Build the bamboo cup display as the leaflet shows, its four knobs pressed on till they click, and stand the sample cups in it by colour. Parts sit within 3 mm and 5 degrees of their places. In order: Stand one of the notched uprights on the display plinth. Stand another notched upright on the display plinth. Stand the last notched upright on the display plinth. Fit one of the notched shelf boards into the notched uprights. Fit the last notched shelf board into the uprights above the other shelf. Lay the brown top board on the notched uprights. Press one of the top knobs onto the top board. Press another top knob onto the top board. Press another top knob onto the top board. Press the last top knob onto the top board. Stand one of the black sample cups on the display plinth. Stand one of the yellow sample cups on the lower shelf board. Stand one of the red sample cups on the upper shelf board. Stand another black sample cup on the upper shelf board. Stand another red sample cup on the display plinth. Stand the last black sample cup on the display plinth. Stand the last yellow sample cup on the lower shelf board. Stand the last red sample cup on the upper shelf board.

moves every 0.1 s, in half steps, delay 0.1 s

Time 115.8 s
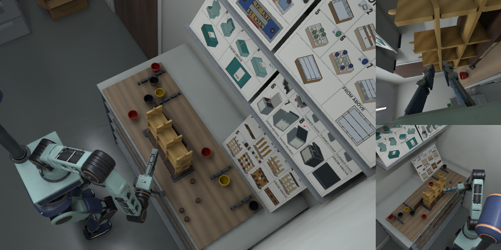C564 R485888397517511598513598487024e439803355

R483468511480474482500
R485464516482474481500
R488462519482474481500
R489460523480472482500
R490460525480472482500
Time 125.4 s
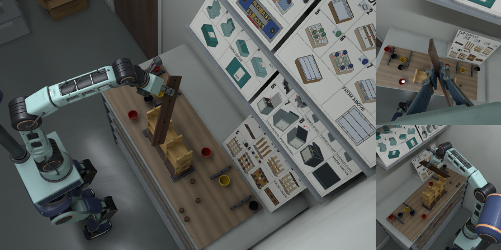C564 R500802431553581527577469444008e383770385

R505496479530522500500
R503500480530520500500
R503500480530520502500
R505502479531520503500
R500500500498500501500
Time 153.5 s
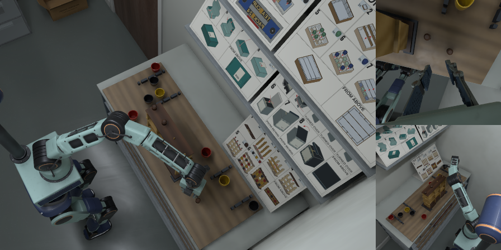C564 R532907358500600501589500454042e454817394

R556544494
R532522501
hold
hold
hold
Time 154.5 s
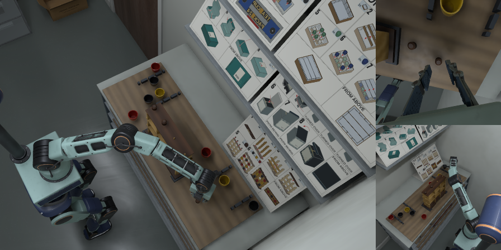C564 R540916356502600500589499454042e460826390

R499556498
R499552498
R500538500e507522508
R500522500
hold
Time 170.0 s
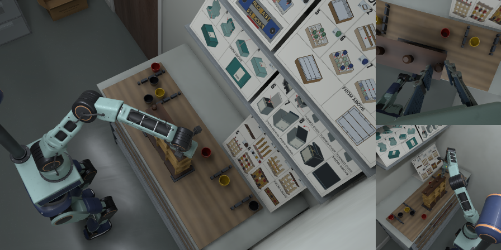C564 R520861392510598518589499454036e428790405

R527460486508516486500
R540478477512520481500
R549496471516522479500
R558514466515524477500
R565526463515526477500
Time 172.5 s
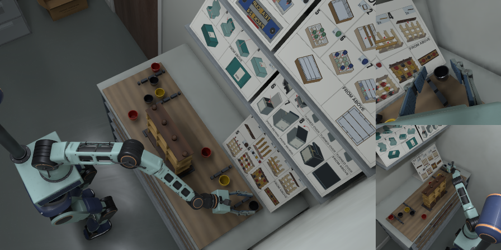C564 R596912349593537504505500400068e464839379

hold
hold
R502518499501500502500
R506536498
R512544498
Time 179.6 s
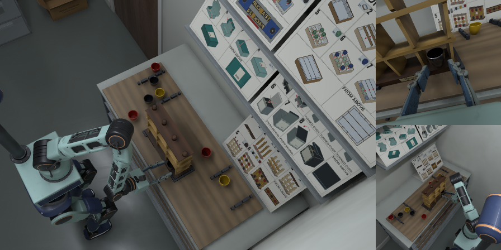C564 R496924391577539550554501416053e455816390

hold
hold
hold
R503500501
R509500507
R517500513
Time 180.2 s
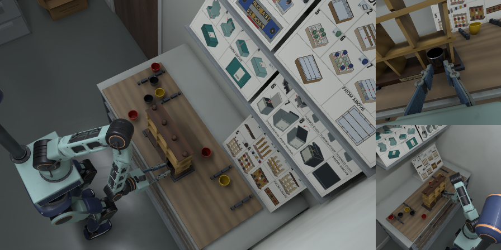C564 R497924391577539550554501416030e454816390

R523500515
R523500515
R522500513
R519500512
R512500508
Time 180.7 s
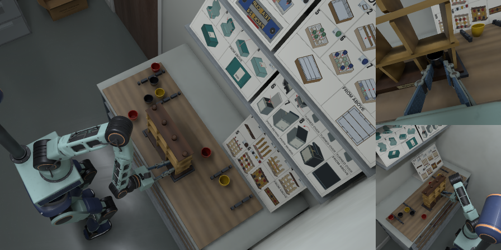C564 R503924395577538550554501416030e453815393

hold
hold
R502500499
R503500501
R503500501
R497500499
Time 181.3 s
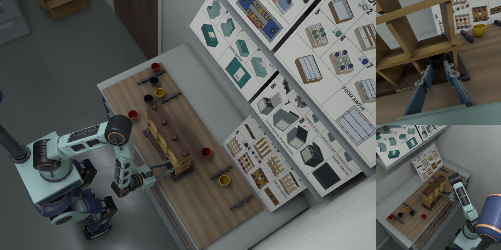C564 R504924396577539550554501416030e453815393

R480498486e503504497
R462494473500500500530
R458484462498498501500
R467472452497494503500
R496460442493488511500
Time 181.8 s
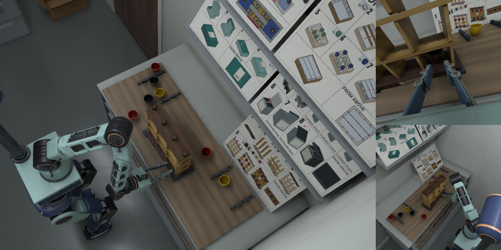C564 R497921389577540551555500417044e452812389

R526452433488482515500e464446488
R546450430487480516500e470458494
R557456434487482516500
R570462440488484513500
R579468449488486513500
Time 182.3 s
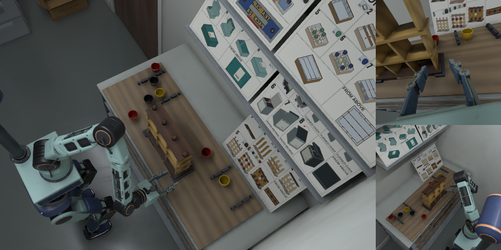C564 R507909371561555557568500427060e446804385

R591478462489488510500
R596488477494492507500e530540495
R601498490497496503500
R601506503
R599514515
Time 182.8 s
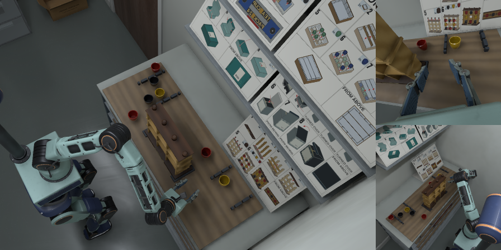C564 R533905363551563559575501434060e454814382

R598520523
R597524530e528558500
R589526533e527562503
R574526534
R557522528
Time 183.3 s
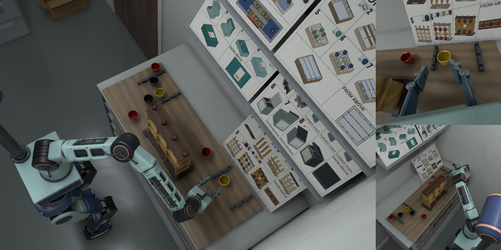C564 R558910370551563558575501434060e461830380

R531512514
R510504505
hold
hold
R503514503499502498500
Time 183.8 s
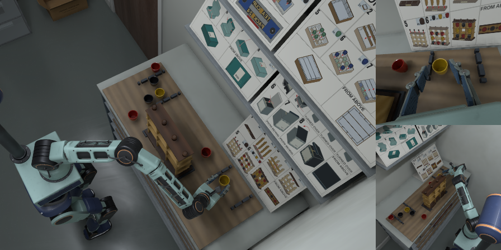C564 R564912373552563558574501433060e462833380

R507526506
R507530508501502497500
R507526506
R506526504
R507524506
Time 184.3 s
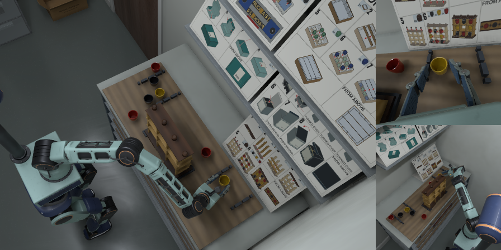C564 R566919374554562558573500432060e463837379

R505526507
R505526507
R507524506
R507524506
hold
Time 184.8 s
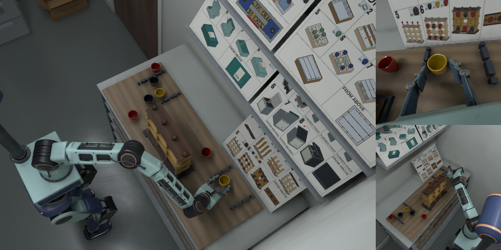C564 R567926376554562558573500432060e465842379

R501502502
hold
R500500500500500500477
hold
hold
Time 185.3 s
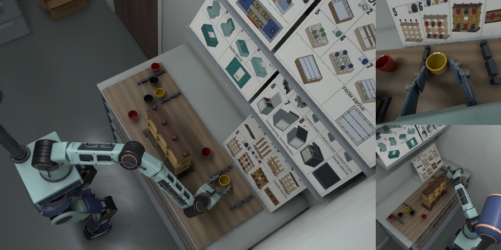C564 R567927376554561558573500432058e465843379

hold
hold
hold
hold
hold
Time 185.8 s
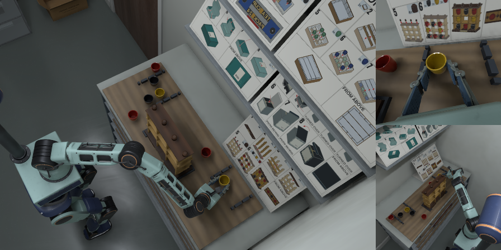C564 R567927376554561558573500432046e465843379

R500476500e497488510
R496452500e493470515
R473446491
R447458477
R424468468
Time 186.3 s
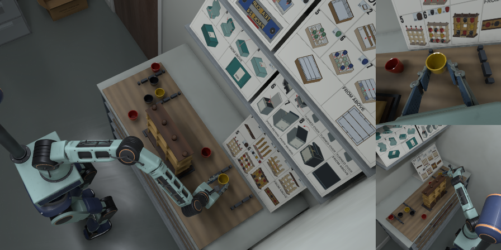C564 R562917374555561557573499431046e462832382

R409474467e477440508
R402476470e474440510
R399476475e472442506
R397476480e470442505
R398476484e469446503
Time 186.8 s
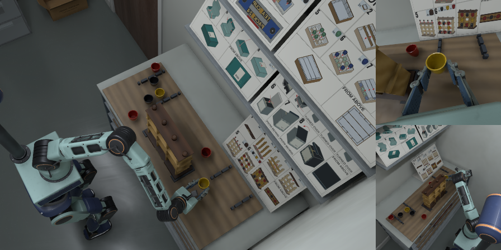C564 R538911367555561557573499431046e456818384

R397476491e465448504
R395478498e463448505
R396478508e460448508
R399478516501500502500e455448512
R400480530501508502500e444442523
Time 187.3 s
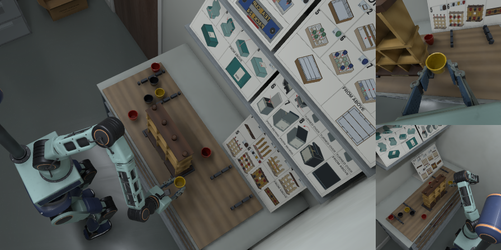C564 R507903367555562556572499431046e443800387

R408482545500518500500e431436532
R430486564500524500500e417434541
R454490579501528502500e408440547
R485498576501522504500
R510504560501514502500
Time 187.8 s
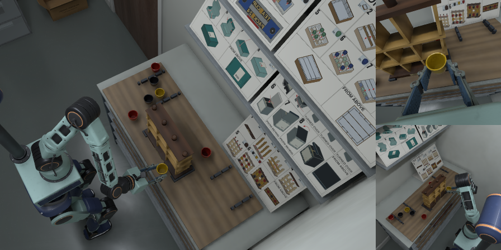C564 R491900382565562544557499418046e425786396

R514504533
hold
hold
hold
R514502510
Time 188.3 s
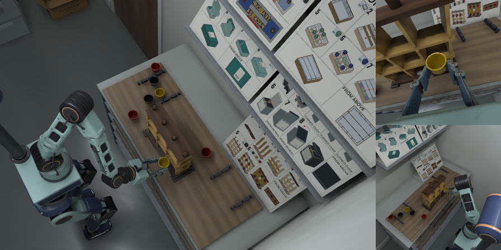C564 R493900388567562542553499415046e420783400

R528502517
R535502519
R533502520500500500500
R528502517
R525504514
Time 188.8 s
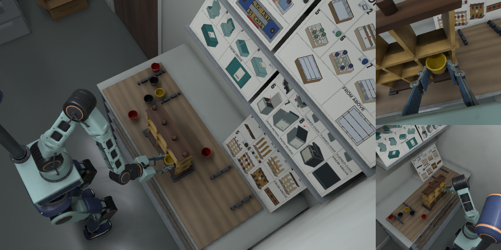C564 R501901393566562542554500416046e423786403

R514506510500500500500
R505508502500500500510
R500504500500500500505
hold
hold
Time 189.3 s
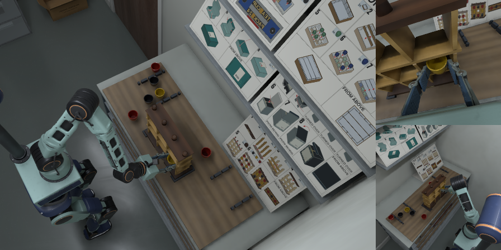C564 R503902395566562542554500416051e424787404

R499500498
R488500492
R477500485
R472500483
R475500484e497498497
R486504490
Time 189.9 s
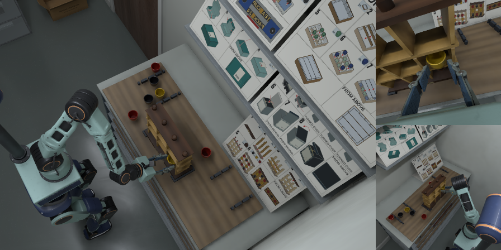C564 R498902391566562542553500415051e423786403

R495506498
hold
R500502500
R500500500500500500479
hold
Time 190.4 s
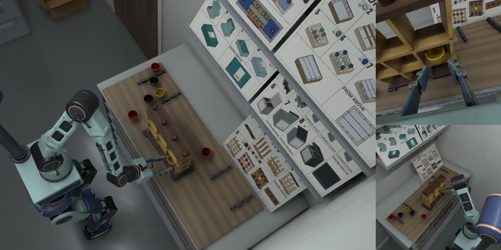C564 R497903391566562542554500416051e424787403

R500500500
hold
R503500501
R511500507
R517500513
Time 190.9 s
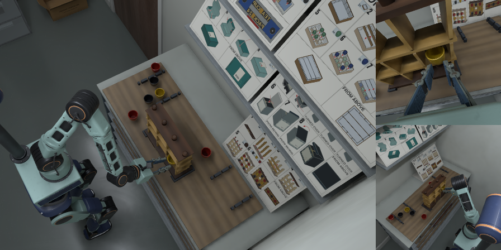C564 R497903391566562542554500416030e424787403

R520500514
R520500514
R523500515
R520500514
R512500508
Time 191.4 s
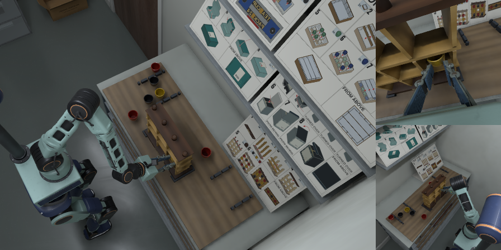C564 R503903395566562542554500416030e425788405

hold
hold
R503500501
R504500500
R504500500
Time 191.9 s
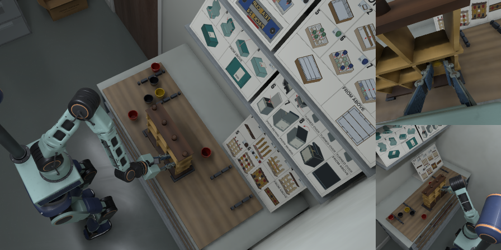C564 R505903396566562542554500416030e425788406

R497500499
R481498488
R462496473498500501538
R457488458498496501500
R465482447496492501500
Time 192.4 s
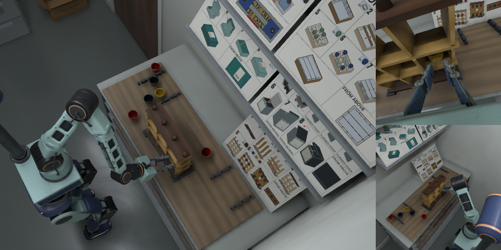C564 R498902390566563542555499416037e423786402

R500482430491484503500e514502474
R532488420486476507500e545524477
R561498422486472509500e566542476
R576502434488474509500e574554475
R585506458493474505500e575562477
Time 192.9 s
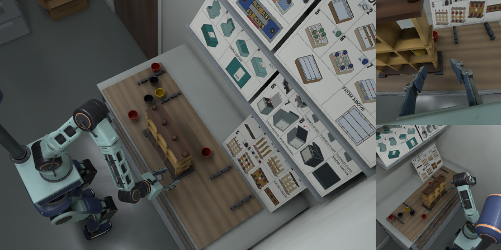C564 R506899372554570547569495428068e431790396

R594508482497474503500
R595510510503474503500
R591506533506474500500
R584504554511474496500
R572506569517474494500e545568477
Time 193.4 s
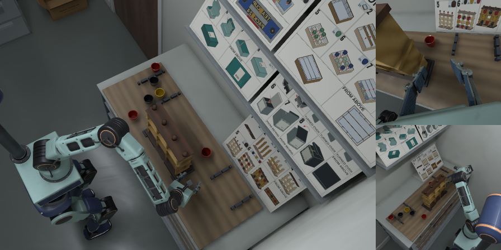C564 R532902375535570562587499451068e452812386

R559512578519474493500
R549520586521474492500
R537528589521478492500
R528536588518482491500
R522536577516486492500
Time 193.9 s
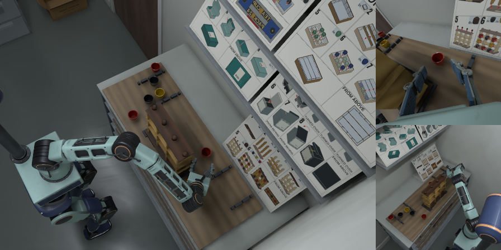C564 R545909397521556580596502473068e461831382

R516528560512490493500
R508516533
hold
R501498502
hold
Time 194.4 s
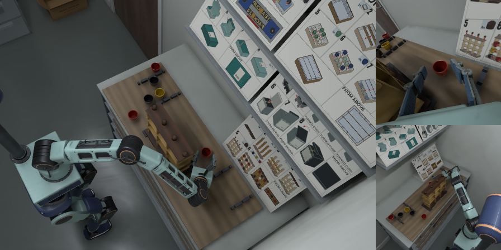C564 R547913405519551584597500478068e463836382

hold
R500500500500498500500
R501506504
R503520508502500499500
R502528512e505522509
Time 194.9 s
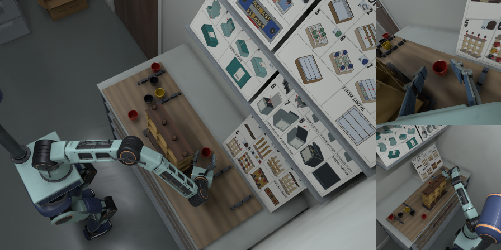C564 R547914406519551584598500478068e464838382

R502530512
R502526512
R503526509
R503526509
R503526509
